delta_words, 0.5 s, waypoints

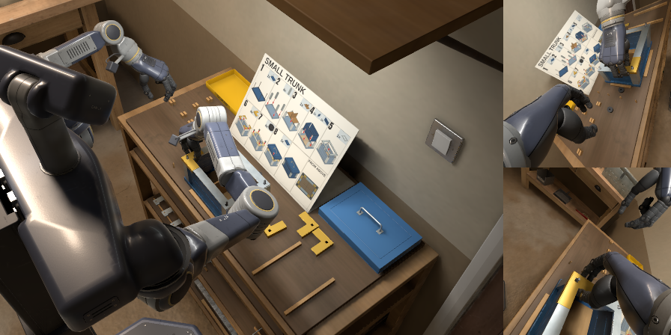R -176 1096 994, 3 100 -5, -59 6 81, 21, tips 15 28 124, 24 65 125, 6 65 125, -10 43 56, -22 42 51. L -286 1004 1152, 0 100 0, -100 0 7, 33, tips 15 -22 124, 24 -70 125, 6 -71 125, -10 -40 66, -21 -39 60. Base. Camera 1222, 0 76 65, 100 0 0

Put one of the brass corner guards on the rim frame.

R down 1 tipaway 0 open 4t500497500i500503500m500503500r500500500l500500500 L right 0 open 1t500500500i500500500m500500500r500500500l500500500
